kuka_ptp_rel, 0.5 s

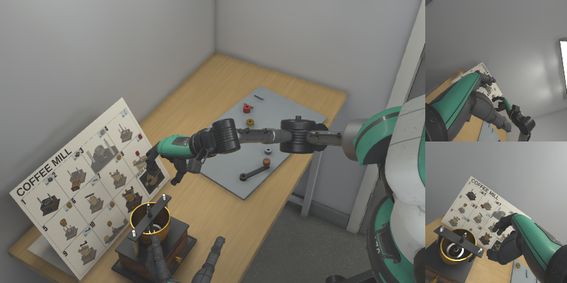R joints 52 40 -31 115 18 -98 59, 575 -236 257, 26 -1 -96, 87 -44 24, 43, tips 15 18 124, 23 76 125, 6 75 125, -10 40 66, -21 40 59. L joints 27 23 -5 121 79 -51 71, 498 56 396, -4 -98 17, -99 7 12, 96, tips 15 12 123, 21 -106 124, 4 -106 125, -13 -107 122, -28 -104 102. Torso joints 250. Base. Camera 448 534 1096, 1 -73 -69, -100 -1 0

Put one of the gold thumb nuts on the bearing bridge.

R: PTP_REL {A1 -18.28, A2 22.21, A3 21.55, A4 11.13, A5 14.43, A6 10.26, A7 -4.26}
L: PTP_REL {A1 0.16, A2 0.04, A3 0.00, A4 0.21, A5 -0.16, A6 -0.06, A7 0.33}
SET_torso({t1 -1.0})
